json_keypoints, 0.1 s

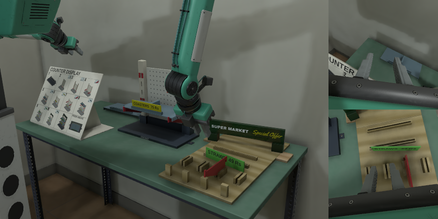R 121 -640 134, 52 -20 -83, -37 -93 -1, 26. L 495 37 335, 86 1 -51, 0 -100 -1, 42. Base. Camera -771 -791 478, 91 28 -29, 29 -96 -2
{"right": {"points": [58.6, -616.1, 233.5, 129.2, -618.9, 133.8, 112.2, -661.5, 133.5]}, "left": {"points": [391.1, 36.3, 395.8, 494.6, 5.9, 334.8, 494.4, 68.4, 335.4]}, "base": [0.0, 0.0, 0.000]}

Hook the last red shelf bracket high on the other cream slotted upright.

{"right": {"points": [21.6, -642.8, 205.5, 91.9, -646.5, 105.7, 74.8, -689.1, 105.7]}, "left": {"points": [391.1, 36.0, 395.7, 494.7, 5.8, 334.7, 494.5, 68.2, 335.4]}, "base": [0.1, 0.2, 0.000]}
